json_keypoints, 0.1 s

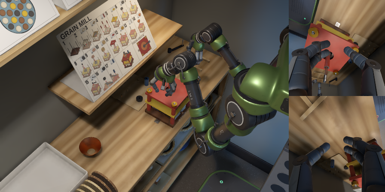R 535 -263 140, 8 15 -98, -87 49 0, 29, tips 0 -24 145, 12 23 146, -12 23 146. L 499 64 217, 8 -4 -100, 92 38 5, 30, tips 0 24 146, 12 -23 146, -12 -24 147. Base. Camera -57 991 1427, 38 -53 -76, -81 -59 1
{"right": {"points": [524.7, -281.8, 258.0, 556.1, -275.4, 139.7, 513.1, -251.1, 139.9], "thumb": [0.0, -24.0, 145.3], "index": [11.5, 22.5, 146.3], "middle": [-11.5, 22.5, 146.3]}, "left": {"points": [490.2, 69.5, 337.0, 522.5, 73.9, 218.8, 476.1, 54.5, 216.1], "thumb": [0.0, 24.3, 145.6], "index": [11.5, -22.9, 146.3], "middle": [-11.5, -23.6, 146.7]}, "base": [0.0, 0.0, 0.000]}

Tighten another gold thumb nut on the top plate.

{"right": {"points": [524.4, -281.8, 258.0, 555.8, -275.3, 139.8, 512.9, -251.1, 140.0], "thumb": [0.0, -23.6, 145.5], "index": [11.5, 22.9, 146.3], "middle": [-11.5, 22.1, 146.6]}, "left": {"points": [532.7, 62.7, 326.5, 566.4, 78.6, 209.7, 529.8, 43.9, 205.3], "thumb": [0.0, 24.7, 145.4], "index": [11.5, -23.8, 146.3], "middle": [-11.5, -23.3, 146.6]}, "base": [0.0, 0.1, 0.000]}
